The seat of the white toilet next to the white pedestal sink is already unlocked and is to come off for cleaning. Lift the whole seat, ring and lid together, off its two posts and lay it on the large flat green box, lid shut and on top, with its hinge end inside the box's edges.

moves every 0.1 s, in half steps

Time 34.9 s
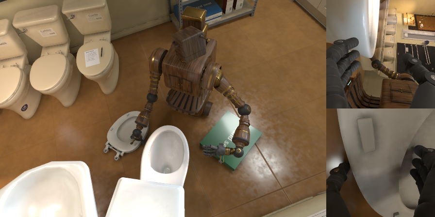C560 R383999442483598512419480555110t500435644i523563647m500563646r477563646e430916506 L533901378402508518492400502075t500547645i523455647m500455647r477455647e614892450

R496504502t500507500i500496500m500494500r500495500
Rt500508500i500495500
Rt500508501i500495500m500494501r500495500
Ri500495500m500493500r500494500
Rt500505501i500495500m500494500r500494500
Ri500495500m500495500r500494500
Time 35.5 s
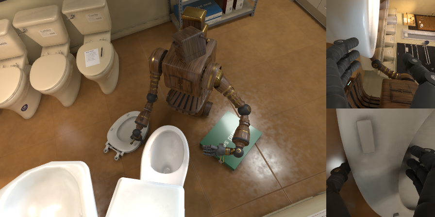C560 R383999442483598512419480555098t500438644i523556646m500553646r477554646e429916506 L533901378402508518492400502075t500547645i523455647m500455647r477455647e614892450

Rt500506500i500494500m500494500r500494500
Rt500506500i500494500m500494500r500494500
Rt500506500i500494500m500494500r500494500
Rt500506501i500494501m500494501r500494501
Rt500500501i500493501m500494501r500494501
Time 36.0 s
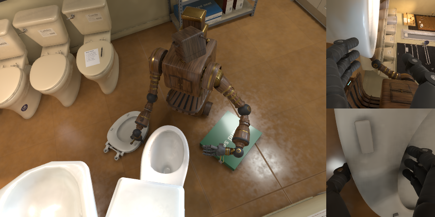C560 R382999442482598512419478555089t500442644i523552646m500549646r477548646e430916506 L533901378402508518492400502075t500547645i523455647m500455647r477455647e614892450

R502504502500500500500m500494501
Rr500495500
Rt500501500i500495500m500495500
Rr500496500
Ri500495500m500495500r500495500
Ri500495500m500499500
Ri500495500
Ri500495500r500495500
Ri500495500
Ri500494500
Ri500499500r500499500
